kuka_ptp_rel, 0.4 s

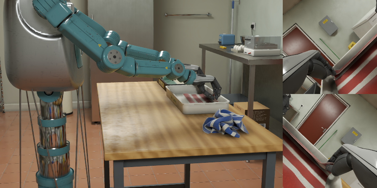R joints 44 3 -27 45 -4 -21 29, 699 -139 58, 44 8 -89, 89 8 45, 0, tips 13 45 122, 17 54 125, 4 54 124. L joints 51 3 -32 34 3 -15 26, 715 138 60, 44 -8 -89, -88 12 -45, 0, tips 9 -51 121, 20 -39 121, 4 -56 128. Torso joints 434. Base. Camera 177 -1777 437, 12 97 -21, 99 -13 -1

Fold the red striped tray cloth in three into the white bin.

R: PTP_REL {A1 -3.17, A2 1.05, A3 -0.20, A4 4.83, A5 0.70, A6 -2.69, A7 -0.13}
R: GRIP(0.5)
L: PTP_REL {A1 -3.47, A2 1.82, A3 -0.47, A4 6.10, A5 0.91, A6 -3.28, A7 -0.37}
